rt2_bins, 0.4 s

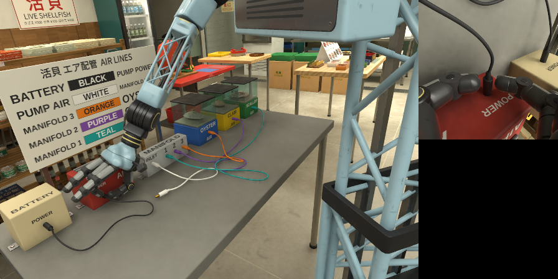R 401 592 42, -25 59 -77, -46 63 63, 18, tips 0 -23 157, 30 105 172, 0 19 160, -30 102 173. Base. Camera -368 440 517, 89 -22 -41, -28 -96 -8

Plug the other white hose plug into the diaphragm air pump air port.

0 121 112 141 128 128 128 223 128 129 129 128 136 122 128 127 129 128 137 121 128 128 128
